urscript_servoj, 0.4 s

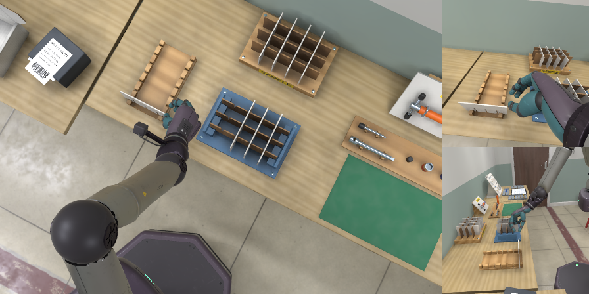R joints -56 45 -20 113 -24 -28 75, 450 384 131, -7 53 -85, 99 17 2, 14, tips 15 33 124, 24 62 126, 7 61 125, -10 40 66, -21 39 60. Torso joints 745. Camera 383 78 1389, 8 12 -99, 77 -64 -1
servoj([-0.9763, 0.7838, -0.3405, 1.9732, -0.4103, -0.4862, 1.3087])
rq_move(219)
set_thumb([0.015, 0.033, 0.124])
set_index([0.024, 0.062, 0.126])
set_middle([0.007, 0.061, 0.125])
set_ring([-0.010, 0.040, 0.066])
set_little([-0.021, 0.039, 0.060])
set_torso([0.745])

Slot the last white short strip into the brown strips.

servoj([-0.8421, 0.8523, -0.2078, 1.8763, -0.7022, -0.5275, 1.3548])
set_middle([0.007, 0.061, 0.126])
